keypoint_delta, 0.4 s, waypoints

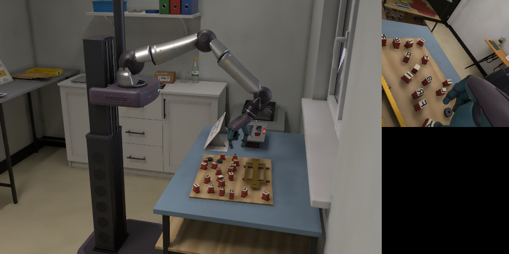R 205 639 1548, 0 100 -1, -95 0 -31, 20, tips 15 22 124, 15 72 125, 6 43 74, -10 40 66, -22 39 60. Base. Camera 750, 0 34 94, 100 -1 0

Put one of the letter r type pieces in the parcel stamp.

R471541443505499476495499524t500499500i500500500m500500500r500500500l500500500 B500500500
